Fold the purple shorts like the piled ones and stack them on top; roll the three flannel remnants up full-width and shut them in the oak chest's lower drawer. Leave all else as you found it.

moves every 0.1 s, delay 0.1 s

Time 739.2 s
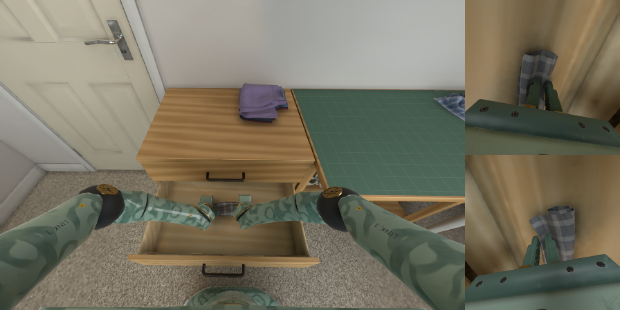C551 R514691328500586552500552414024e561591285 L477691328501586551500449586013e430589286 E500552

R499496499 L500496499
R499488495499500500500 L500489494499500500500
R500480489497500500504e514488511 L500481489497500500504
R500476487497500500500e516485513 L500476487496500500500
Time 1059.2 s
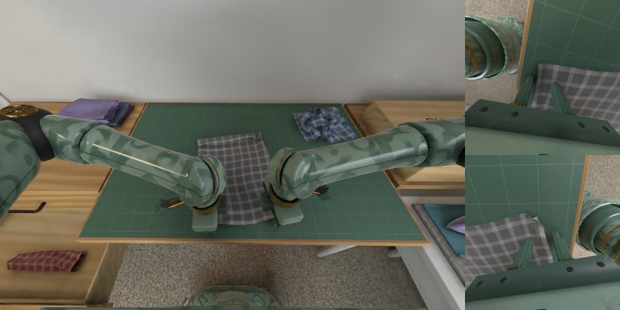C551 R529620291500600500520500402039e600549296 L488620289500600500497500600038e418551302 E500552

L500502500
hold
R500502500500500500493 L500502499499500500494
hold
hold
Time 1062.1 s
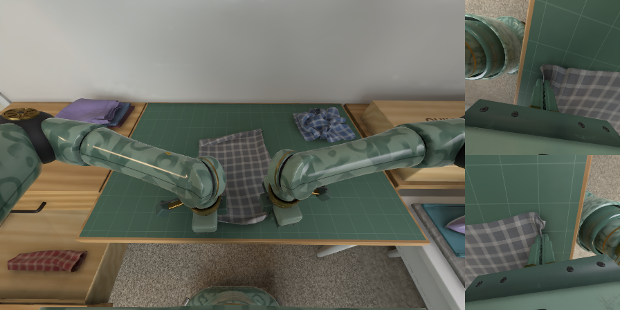C551 R529620291500600500520500402002e600549296 L488620289500600500497500600002e418553302 E500552

R498471522504503501500 L499472518504495501500
R498471520504503500500 L499472516504495501500
R497471521504503501500 L499472517504495500500
R497472523504503501500 L498472518504496500500
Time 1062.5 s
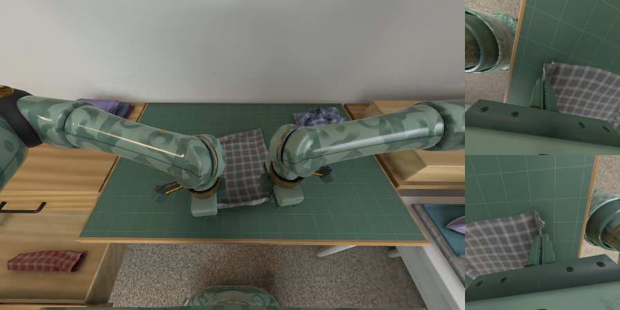C551 R528609300499600506516506401002e601541297 L488608296499600506490494599002e417544303 E500552

R497472525505502501500 L497474522505497501500
R496473527506501500500 L497474526506499501500
R496474528507500501500 L496474529507500501500
R496474529507500501500 L495474530507500501500e497487498
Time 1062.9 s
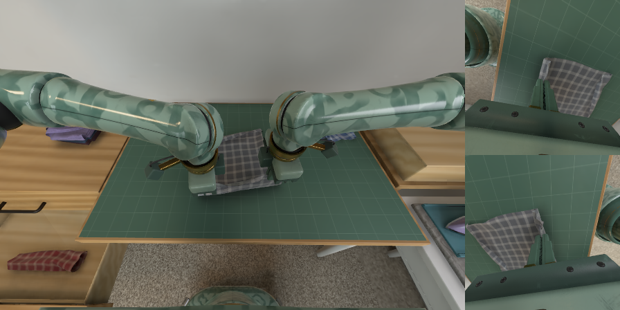C551 R527598311498599513513513402002e600534297 L486597306498599513487487598002e416534303 E500552

R496474529507500501500 L496474529507500501500
R496473529507500501500 L496474529507500501500
R496473529507500501500 L496473530507500501500
R496474529508500501500 L496474530508500501500
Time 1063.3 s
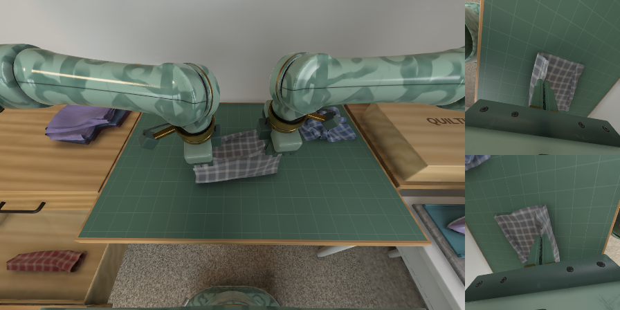C551 R525586323497597522513522403002e599528297 L485586318497597522487477597002e414528302 E500552

R495478530509500501500 L496478530509500501500
R495480532511500502500 L496480531511500501500
R496481532512500502500 L495482532512500502500
R496481532512500502500 L495482533512500502500
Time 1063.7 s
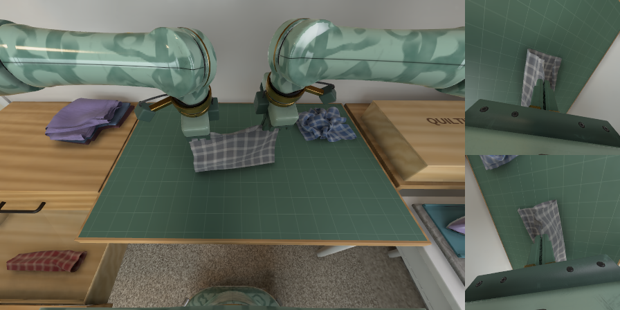C551 R523577337495594535513535407002e597525298 L483577331496594535488465593002e414524301 E500552

R496481532512500501500 L496481532512500502500
R496482531512500501500 L496481532512500501500
R496481531512500502500 L496481532512500501500
R495482531512500502500 L496483531512500501500
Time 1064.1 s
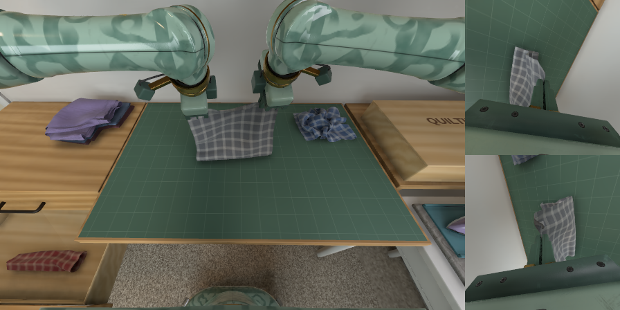C551 R522570350493587550512550414002e594525299 L481569345493587550488450586002e414522301 E500552

R495488533511500501500 L496488532511500502500
R495494533509500501500 L495495533509500501500
R496498534508500502500 L495498534509500501500
R496499534509500502500 L496499534509500501500
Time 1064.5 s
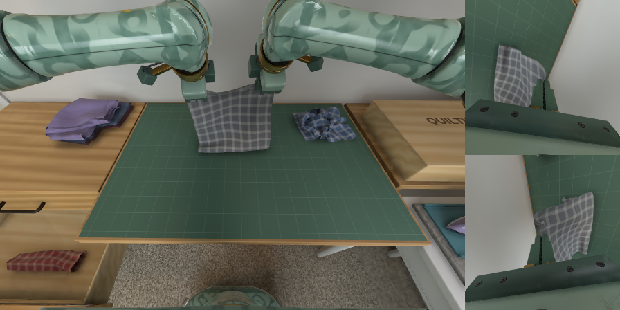C551 R520566364492579561511561422002e591527300 L479565359492579561489438578002e415524301 E500552

R496498534509500501500 L496498534509500501500
R495499532508500501500 L496499532508500501500
R496507528506500501500 L496506528506501501500
R497516523505500501500 L497515523504501500500
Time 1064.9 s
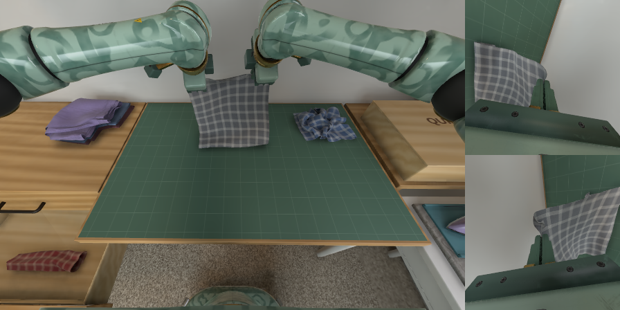C551 R518566378490572569510570429002e586531303 L477565373490571569490430571002e417529303 E500552

R497520521504500501500 L498520521504500500500
R497520521503500500500 L498521520503500500500
R497521520503500500500 L497520520503500500500
R497522520503500501500 L497520520503500500500
